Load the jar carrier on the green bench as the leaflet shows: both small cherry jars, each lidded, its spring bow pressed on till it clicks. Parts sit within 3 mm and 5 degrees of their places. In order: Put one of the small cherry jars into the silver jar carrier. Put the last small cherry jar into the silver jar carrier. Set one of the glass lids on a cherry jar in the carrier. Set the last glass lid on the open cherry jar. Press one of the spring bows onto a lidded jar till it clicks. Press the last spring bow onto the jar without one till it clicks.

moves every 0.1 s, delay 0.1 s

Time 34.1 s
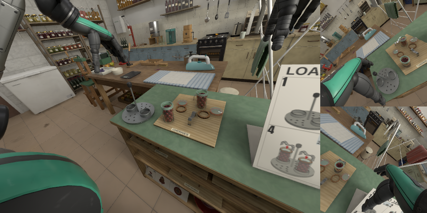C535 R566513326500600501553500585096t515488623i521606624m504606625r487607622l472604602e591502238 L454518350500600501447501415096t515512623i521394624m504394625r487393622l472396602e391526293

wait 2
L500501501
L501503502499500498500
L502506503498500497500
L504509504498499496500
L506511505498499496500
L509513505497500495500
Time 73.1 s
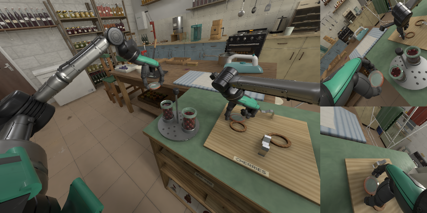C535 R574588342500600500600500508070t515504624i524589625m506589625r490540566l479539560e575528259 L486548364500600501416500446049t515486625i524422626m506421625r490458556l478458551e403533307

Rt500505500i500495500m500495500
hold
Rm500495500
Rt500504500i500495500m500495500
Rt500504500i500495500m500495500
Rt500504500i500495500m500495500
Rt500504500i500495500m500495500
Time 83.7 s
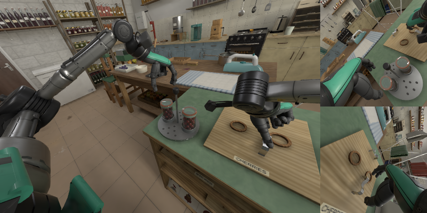C535 R575575307539587468564500577069t515504624i524589625m506589625r490540566l479539560e595511240 L498543353499600501416500446069t515495625i524411626m506411626r490460566l478460559e407531309

L509461499502505500500
R500500499 L525476497506512500500
L540494495509519500500
L548511494511523500500
L551521494512525500500
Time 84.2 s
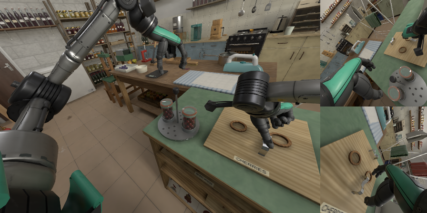C535 R575575306539587468564500577069t515504624i524589625m506589625r490540566l479539560e595511240 L509530352500599510407504463069t515495625i524411626m506411626r490460566l479461560e417525315

L551524494513525499500
L551524494513525499500e528506511
L550524494512525499500e529506510
L548527494512526499500e530509509
L543533494513527499500e526514507
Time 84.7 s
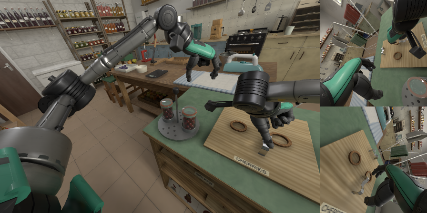C536 R575574306539587468564500577069t515504624i524589625m506589625r490540566l479539560e595511240 L535541350508595529401506508069t515495625i524411626m506411626r490460566l479461560e431527321

L532539496513526499500e518518505
L517544497512524499500e505521502
L506542499510520499500
L500532500508515498500
L499520499504509499500
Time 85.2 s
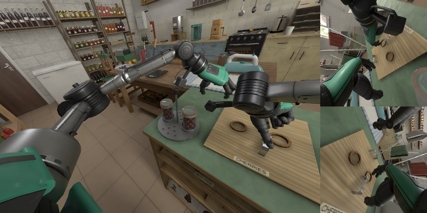C535 R575575307539587468564500577069t515504624i524589625m506589625r490540566l479539560e595511240 L548561350523588542412500548069t515495625i524411626m506411626r490460566l479461560e439536323

L499509499502504500500
hold
L500500500500500500500
hold
Ri499501500m500499500
Rt500496501i497505501m499489498
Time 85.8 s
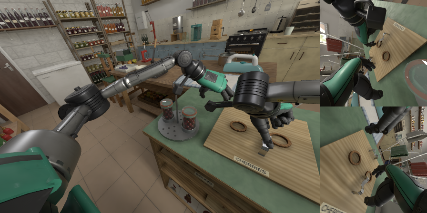C535 R575575307539587468564500577069t515504624i524589625m506589625r490540566l479539560e595511240 L548565350526586543415499553069t515495625i524411626m506411626r490460566l479461560e438539323

Rt500490500i494511500m499466481
Rt500486499i493513499m500459463
Rt500487498i494511498m501468458
Rm501487471
Rm501496487
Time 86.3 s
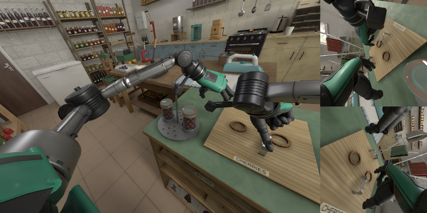C535 R575575307539587468564500577069t515491624i517604625m505547591r490540566l479539560e595511240 L548565350526586543415499553069t515495625i524411626m506411626r490460566l479461560e438539323

Rm500499494
Rm500500495
Li499499500m500501499
Lt500504500i498495500m499512497
Lt500510500i495489500m499535480
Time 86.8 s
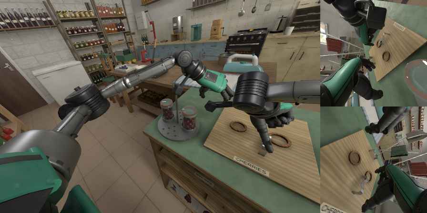C535 R575575307539587468564500577072t515487623i515604624m506544575r490540566l479539560e595511240 L548565350526586543415499553069t515495625i524411626m506411626r490460566l479461560e438539323

Lt500515499i494487499m500541462
Lt500513498i493489498m501531458
hold
hold
Lm500501494
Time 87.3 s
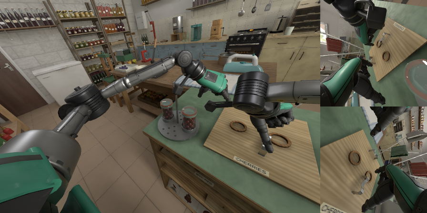C535 R575575307539587468564500577072t515487623i515604624m506544574r490540566l479539560e595511240 L548565350526586543415499553071t515511623i516395624m506456582r490460566l479461560e438539323

Lm500500495
hold
hold
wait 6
Rt501501500i500499500
Rt500507501i499493501
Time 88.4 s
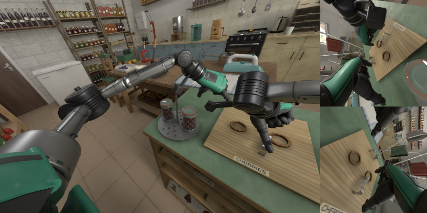C535 R575575307539587468564500577071t515487623i515604624m506544574r490540566l479539560e595511240 L548565350526586543415499553072t515512623i515395624m506457575r490460566l479461560e438539323

Rt500509502i499489501
Rt500509501i500498500
Rt500507501
Ri500500499
Rt500503500
